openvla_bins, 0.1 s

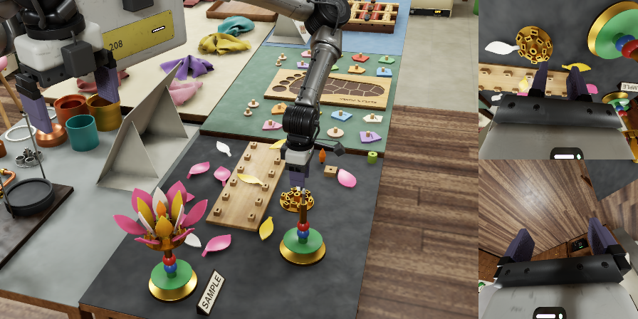R -219 -72 717, 5 83 55, 68 -43 60, 94. L 161 47 1433, 5 83 55, -35 53 -77, 34. Base. Camera 975, -5 -83 -55

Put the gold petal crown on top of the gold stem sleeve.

128 128 128 128 128 128 255 129 133 147 128 129 129 93 128 128 128
